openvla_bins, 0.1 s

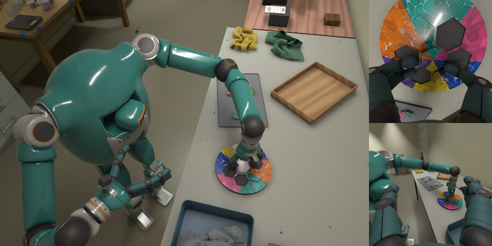R -107 104 685, 59 -62 52, 81 40 -44, 126, tips 0 -75 146, 12 74 147, -12 74 147. L 235 159 1010, 6 62 78, -96 26 -13, 51, tips 0 34 133, 12 -33 133, -12 -33 133. Base. Camera 937, -6 -62 -78

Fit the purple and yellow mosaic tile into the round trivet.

128 128 128 128 128 128 255 128 128 128 128 128 128 128 128 128 131 118 133 128 128 128 104 128 128 128 128 128 128 128 128 128 128 128 128
